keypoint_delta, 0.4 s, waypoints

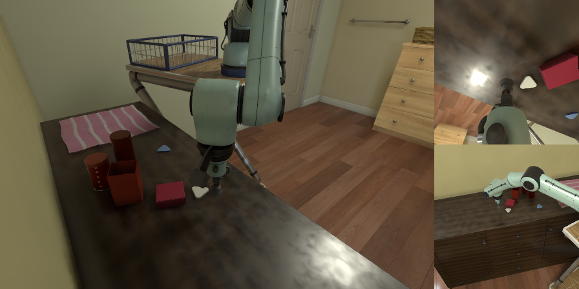R -1 332 368, 0 100 0, -100 0 6, 40. Camera 385, 0 50 86, 100 0 0

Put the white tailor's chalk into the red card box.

R464525545499500500499500500
